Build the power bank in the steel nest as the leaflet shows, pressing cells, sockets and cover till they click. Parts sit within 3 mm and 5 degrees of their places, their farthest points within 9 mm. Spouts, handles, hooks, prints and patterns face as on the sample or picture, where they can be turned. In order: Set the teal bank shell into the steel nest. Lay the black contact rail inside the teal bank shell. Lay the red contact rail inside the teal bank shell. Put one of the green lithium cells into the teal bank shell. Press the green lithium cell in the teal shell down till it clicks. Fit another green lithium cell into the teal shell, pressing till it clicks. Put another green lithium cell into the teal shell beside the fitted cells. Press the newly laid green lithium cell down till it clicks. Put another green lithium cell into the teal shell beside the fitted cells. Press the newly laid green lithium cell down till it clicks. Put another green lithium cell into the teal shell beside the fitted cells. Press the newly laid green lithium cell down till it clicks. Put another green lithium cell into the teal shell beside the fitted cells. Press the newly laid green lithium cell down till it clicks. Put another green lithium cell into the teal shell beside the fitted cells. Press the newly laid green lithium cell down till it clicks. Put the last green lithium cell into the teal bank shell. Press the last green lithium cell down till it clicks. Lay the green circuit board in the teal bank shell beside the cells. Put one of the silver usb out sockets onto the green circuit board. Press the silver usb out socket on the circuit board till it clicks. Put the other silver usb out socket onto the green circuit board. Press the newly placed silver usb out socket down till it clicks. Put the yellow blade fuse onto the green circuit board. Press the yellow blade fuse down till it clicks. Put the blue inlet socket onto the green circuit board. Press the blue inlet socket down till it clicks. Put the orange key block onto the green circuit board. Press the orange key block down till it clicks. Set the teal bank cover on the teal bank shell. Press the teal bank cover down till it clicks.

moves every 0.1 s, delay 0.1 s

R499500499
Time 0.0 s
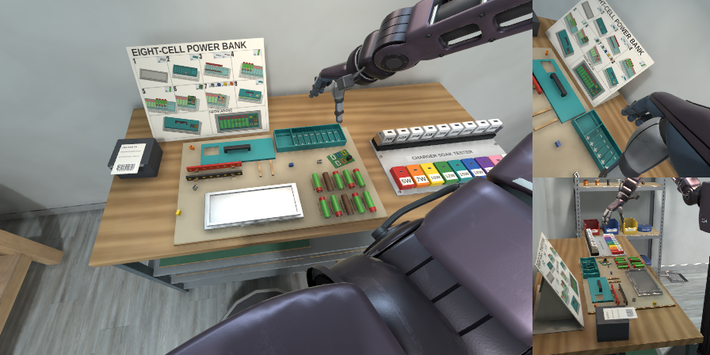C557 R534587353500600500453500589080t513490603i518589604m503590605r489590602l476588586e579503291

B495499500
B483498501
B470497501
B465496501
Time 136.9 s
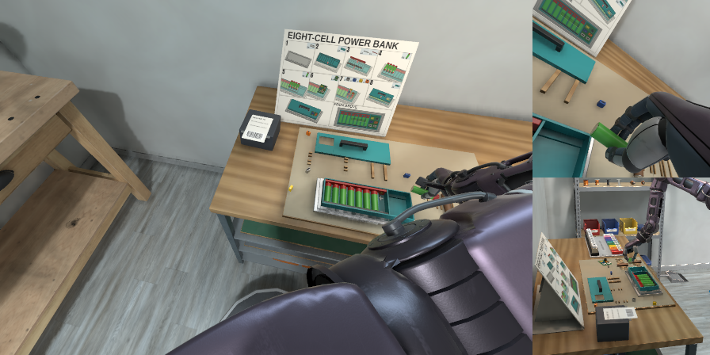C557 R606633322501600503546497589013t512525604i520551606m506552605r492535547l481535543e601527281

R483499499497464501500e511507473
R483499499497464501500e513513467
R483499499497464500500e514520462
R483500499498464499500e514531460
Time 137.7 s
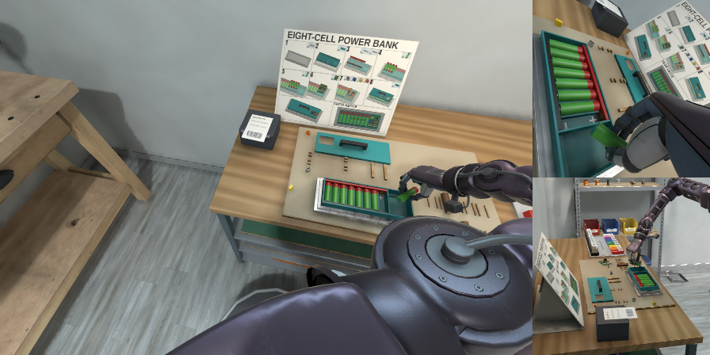C557 R593633321503600496445505583013t512525604i520551606m506552605r492535547l481536543e610545254

R481499500498464499500
R481498499498464498500
R482499499498465498500e500510518
R483500499498467498500e499508520
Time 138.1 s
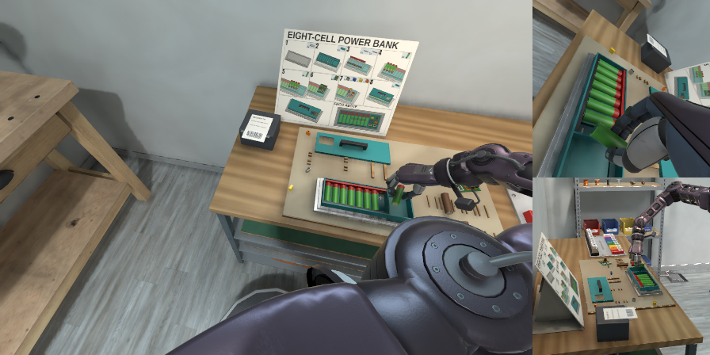C557 R587633320507600496415508552013t512525604i520551606m506552605r492535547l481536543e610550257

R486504499499473498500e497507519
R491510499499483499500e498505515
R495511499500492499500
R497507500
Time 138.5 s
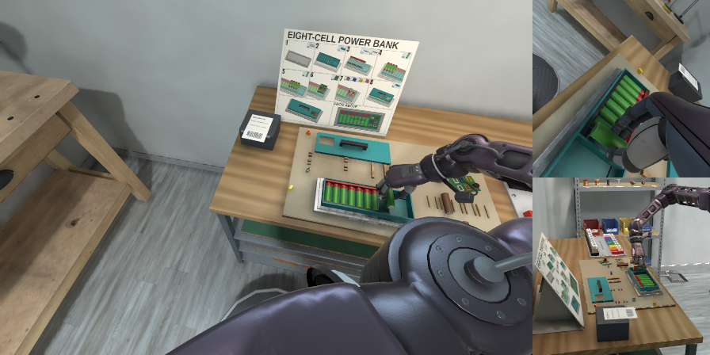C557 R583635320510599497403510522013t512525604i520551606m506552605r492535547l481536543e610553264

hold
hold
hold
R498502500500502500500
R498504500500504500500
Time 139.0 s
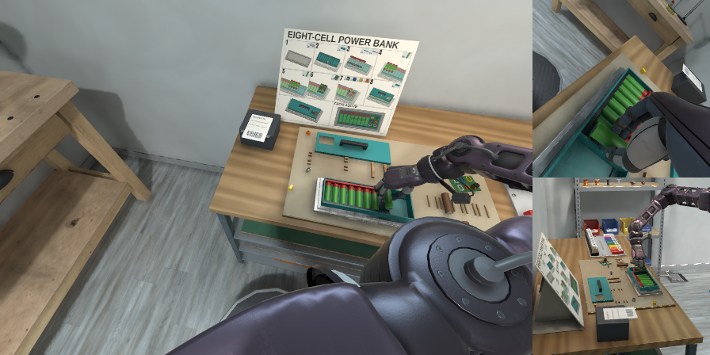C557 R583636320510599498403510521013t512525604i520551606m506552605r492535547l481536543e610553265

R498506499
R498506500501502500500
R498504500
hold
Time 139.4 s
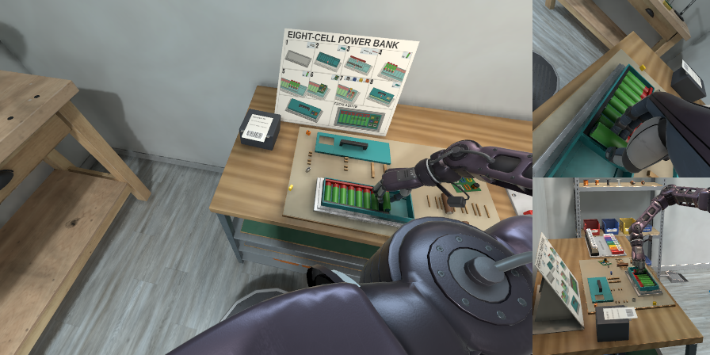C557 R582639320510599498404510525013t512525604i520551606m506552605r492535547l481536543e610553266

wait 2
Rt501509497i500495498m499496498
Rt500501500i500499500m500499500
Rt500498500i500502500m500502500
Rt500497500i499503500m500503500
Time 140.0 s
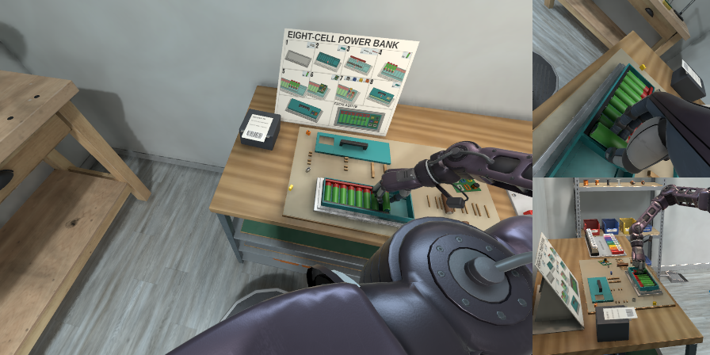C557 R582639320510599498404510525014t512524604i520551606m505552605r492535547l481536543e610554266

hold
Rt500499500i500503500m500502500
R501497500500499500500t500501500r500498502l500499501
R505493499500498501500r500499505l500499503
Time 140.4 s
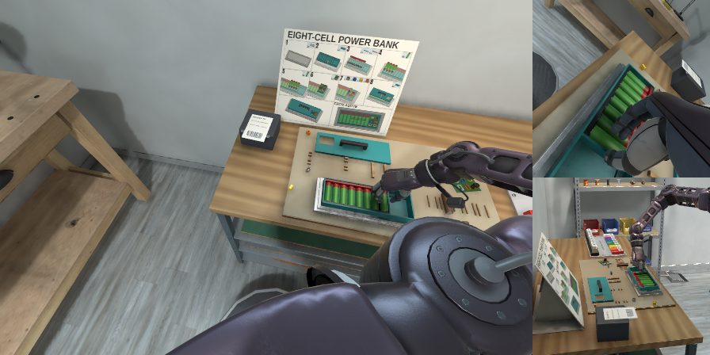C557 R582639320510599498404510525020t512522604i519554606m506555606r492535547l481536543e610554266

R509494498500498502500r500499504l500499504
R511500498500497503500r500500503l500499503
R509507498r500501503l501499504
R505511500r500500504
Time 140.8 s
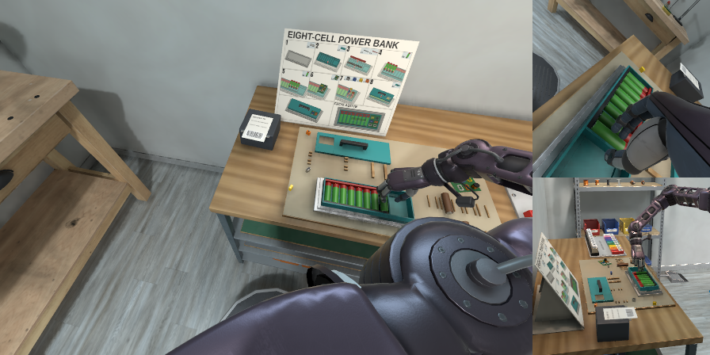C557 R586638320507600498403508522020t512523604i520555606m506556606r492534551l481534546e610554264

R502512500l501499503
R501513501
R502512500i500501500
R503512500
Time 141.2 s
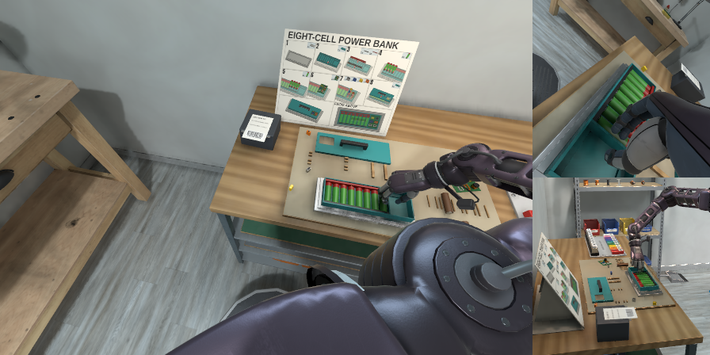C557 R587640320506600499403506522018t512523604i520553605m506554605r492534555l482533550e610556266

Ri501504501m500503501
Ri501504502
Ri501505502
R503509500t500498500i501507503m499507502
R504502500i501508503e500500498
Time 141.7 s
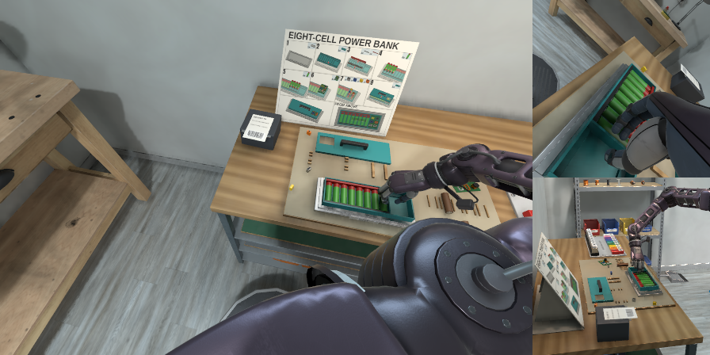C557 R588641321505600499402505521018t512523604i520553603m505554604r492534555l482533550e611556267

R505493500499502498500i500509503m499508502e501499492
R511486502500512501500
R516480504501523503500i500502500m501500500
R523484504502531504500i500497499m501497499
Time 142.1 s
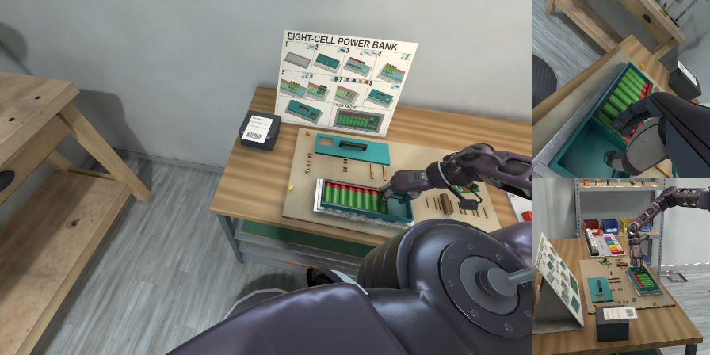C557 R589640320505600498404505527027t512521604i520562606m504561606r492534555l482533550e610557262

R526492505503534505500i500496499
R528499506504535505500e500506476
R527501507505535504500m500499500e500509479
R527500506505535504500
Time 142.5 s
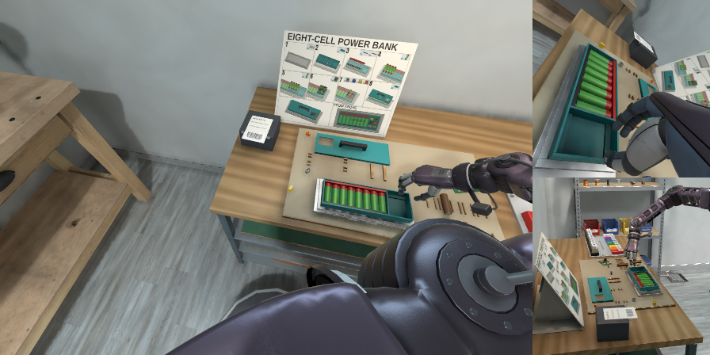C557 R601635322497600502429496570025t512521604i520558606m505558605r492534555l482533550e610557251

R527499506506535503500
R528499506506535502500
R527500506505535501500
R528500507504536500500
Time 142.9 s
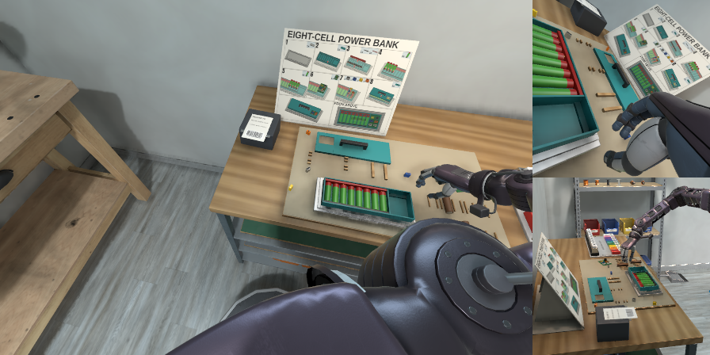C557 R611634325496599510464489593024t512521604i520558605m505558605r492534555l482533550e610556247

R528500507503536500500
R529500508502536500500
R530499508501536499500
R531499509500536499500
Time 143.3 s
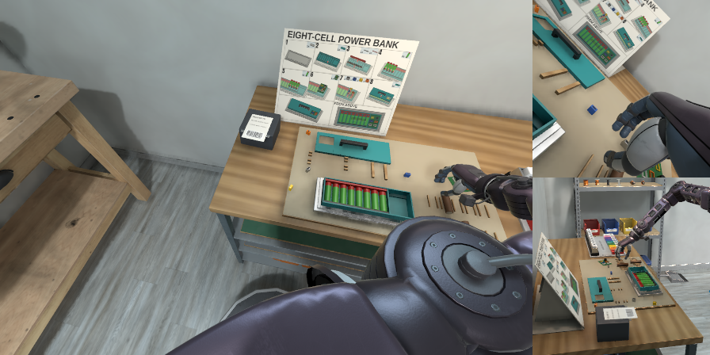C557 R623634328501599516513484598024t512521604i520558605m505558605r492534555l482533550e610548251

R531500509499535499500
R532500510498535500500
R533500510497535502500
R533500510496535503500
